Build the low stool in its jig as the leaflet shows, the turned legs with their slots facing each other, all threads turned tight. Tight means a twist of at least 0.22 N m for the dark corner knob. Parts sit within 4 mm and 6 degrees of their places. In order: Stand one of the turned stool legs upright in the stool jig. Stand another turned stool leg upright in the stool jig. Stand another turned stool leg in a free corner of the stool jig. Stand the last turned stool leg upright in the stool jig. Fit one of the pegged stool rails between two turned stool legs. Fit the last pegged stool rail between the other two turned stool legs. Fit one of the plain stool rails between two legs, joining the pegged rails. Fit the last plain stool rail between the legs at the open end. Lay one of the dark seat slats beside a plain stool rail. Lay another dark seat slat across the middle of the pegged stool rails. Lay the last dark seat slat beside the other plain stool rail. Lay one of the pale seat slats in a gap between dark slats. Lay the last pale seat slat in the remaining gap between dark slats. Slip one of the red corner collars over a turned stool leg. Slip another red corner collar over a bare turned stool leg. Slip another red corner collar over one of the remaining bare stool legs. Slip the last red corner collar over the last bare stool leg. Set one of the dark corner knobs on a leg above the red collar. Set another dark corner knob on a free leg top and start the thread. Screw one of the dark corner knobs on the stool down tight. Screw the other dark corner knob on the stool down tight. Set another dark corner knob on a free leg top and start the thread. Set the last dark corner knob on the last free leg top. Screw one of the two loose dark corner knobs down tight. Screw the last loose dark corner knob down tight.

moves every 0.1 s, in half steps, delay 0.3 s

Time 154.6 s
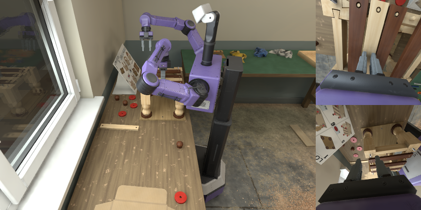C537 R480643606501590457600500503040e558614650 L508665542500600501501499600014e488625462

L432476459500440500500e523492451
L423488453498432499500e522498448
L421498452498428499500e521500450
L423502453500428500503e521502454
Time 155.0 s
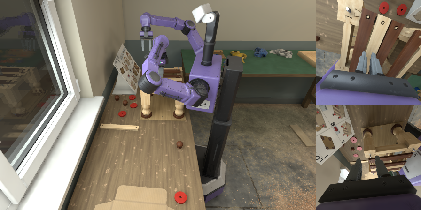C537 R480643606501590457600500503040e558614650 L503658539500600501484499599014e491622458

L425502454500428500500e519502458
L426504453499428502506e517504464
L426506453499428502500
L427512454499428502506
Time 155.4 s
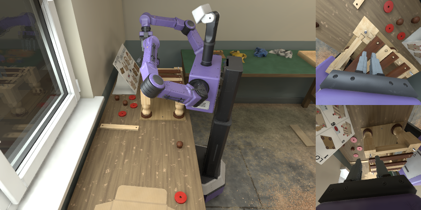C537 R480643606501590457600500503040e558614650 L490658531501600501446500584017e495622450

L431512456500428500500
L433516457500428500507
L436516459500428500500
L438520460498428499507e505508484
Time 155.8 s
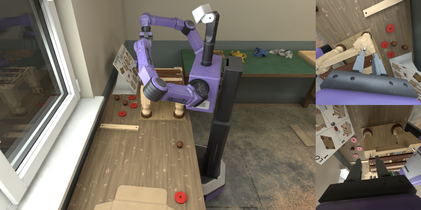C537 R480643606501590457600500503040e558614650 L478659523500600501416500554026e498623444

L440524459498426499500e504510486
L444530461500426500506e504512486
L447538461499428502500e505512484
L448544462499428502504e504514486
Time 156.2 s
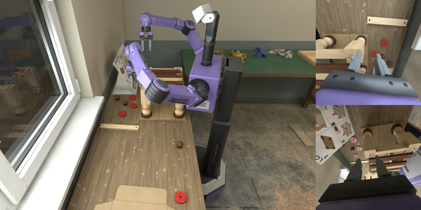C537 R480643606501590457600500503040e558614650 L467662516501600501401501514040e500623440

L450554463500428500500e501518487
L453562462500428500500e499522486
L453570462500428500500
L456578461500428500504
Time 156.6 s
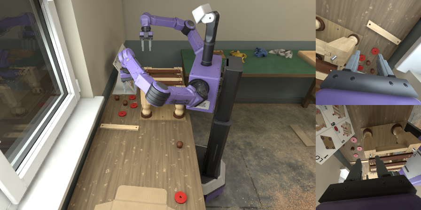C537 R480643606501590457600500503040e558614650 L458668509500600500404501472050e500625438

L459584463499428502500
L461590465499428502500
L462596466500428500500e495532490
L463600464500430500500
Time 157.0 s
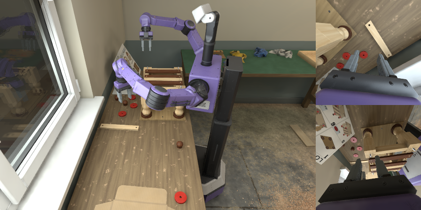C537 R480643606501590457600500503040e558614650 L450680503501600501425501434054e500629436

L463602464500430500500
L467598466499434502500
L473582472499444502500
L480562479501458503500
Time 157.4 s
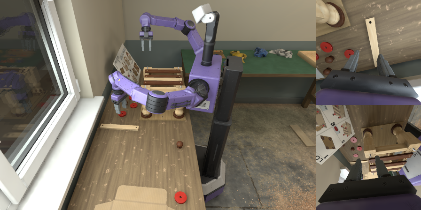C537 R480643606501590457600500503040e558614650 L443697497501600500458501409054e499634434

L487538487502476501500
L494518494
L498506499500496500500
L500500500
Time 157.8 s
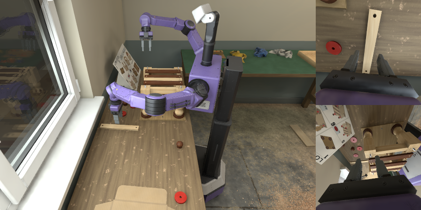C537 R480643606501590457600500503040e558614650 L439710492500600500489500401054e498637435

hold
hold
hold
L500512500e499510497
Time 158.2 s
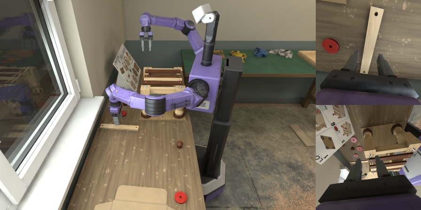C537 R480643606501590457600500503040e558614650 L438712491500600500492500400054e497638435

L500528500e497516498
L501546498
L501556498
L501554498
L503544499
